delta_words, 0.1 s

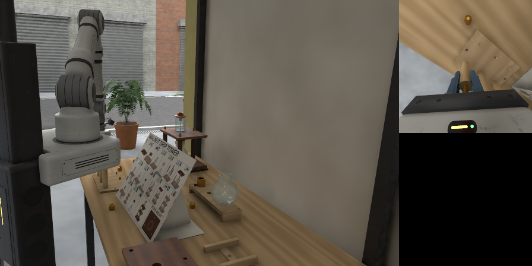R -458 457 1479, 0 100 -1, 92 0 -39, 23. Base. Camera 1293, 1 22 98, 100 -3 0

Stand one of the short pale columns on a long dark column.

R right 10 up 34 away 5 tipaway 0 close 8 B500500500
